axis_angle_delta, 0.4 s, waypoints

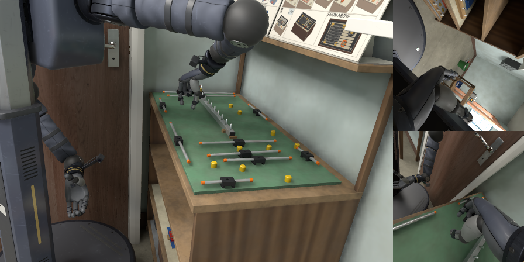R 349 -259 885, 1 2 -100, 9 100 2, 21, tips 15 22 124, 15 72 125, 6 43 74, -10 40 66, -22 39 59. L 0 -103 621, -67 -57 48, 5 61 79, 96, tips 15 12 123, 21 -106 124, 4 -106 125, -13 -107 122, -28 -104 102. Base. Camera -488 -865 1217, 77 51 -38, 58 -81 9

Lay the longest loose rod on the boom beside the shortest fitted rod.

right position: -6.6 -3.7 0.0; rotation: -0.01 0.01 1.00 25.6; gripper: 2.1; thumb: 0.0 0.0 0.0; index: 0.0 0.1 0.0; middle: 0.0 0.1 0.0; ring: 0.0 0.0 0.0; little: 0.0 0.0 0.0
left position: 0.0 0.0 0.0
base: 0.0 0.0 0.0
